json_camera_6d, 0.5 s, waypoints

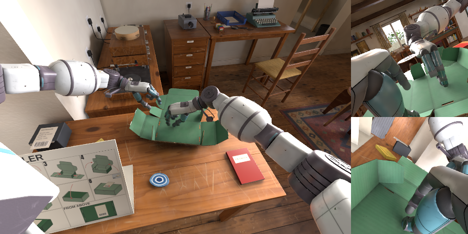R -19 33 815, -33 61 72, -94 -28 -20, 0, tips 22 43 153, 24 72 155, 8 54 93. L -117 -69 841, 52 67 53, -85 36 38, 30, tips 19 -23 153, 22 -92 155, 8 -55 93. Base. Head 29 48. Camera 1439, 0 -67 -75
{"right": {"position": [-0.019, 0.033, 0.815], "rotation": [-0.074, 0.742, -0.667, -0.939, -0.276, -0.203], "gripper": 0.000, "thumb": [0.022, 0.043, 0.153], "index": [0.024, 0.072, 0.155], "middle": [0.008, 0.054, 0.093]}, "left": {"position": [-0.117, -0.069, 0.841], "rotation": [-0.063, 0.648, -0.759, -0.854, 0.358, 0.376], "gripper": 0.030, "thumb": [0.019, -0.023, 0.153], "index": [0.022, -0.092, 0.155], "middle": [0.008, -0.055, 0.093]}, "base": [0.000, 0.000, 0.000], "head": [0.498, 0.846]}

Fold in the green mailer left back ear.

{"right": {"position": [-0.021, 0.045, 0.827], "rotation": [-0.073, 0.740, -0.668, -0.936, -0.281, -0.210], "gripper": 0.014, "thumb": [0.018, 0.029, 0.156], "index": [0.024, 0.072, 0.155], "middle": [0.008, 0.054, 0.093]}, "left": {"position": [-0.055, -0.073, 0.829], "rotation": [-0.069, 0.643, -0.763, -0.869, 0.338, 0.363], "gripper": 0.017, "thumb": [0.023, -0.035, 0.152], "index": [0.021, -0.091, 0.155], "middle": [0.008, -0.055, 0.093]}, "base": [0.000, 0.000, -0.001], "head": [0.496, 0.844]}
